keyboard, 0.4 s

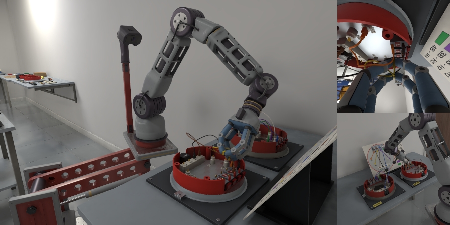R 176 308 621, -53 72 -45, 63 -1 -77, 0, tips 18 -7 145, 18 8 145, -18 8 146, -18 -7 146. Base. Camera 414, -1 27 96, 100 2 0

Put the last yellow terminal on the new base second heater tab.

> a7 f12 s7 q3
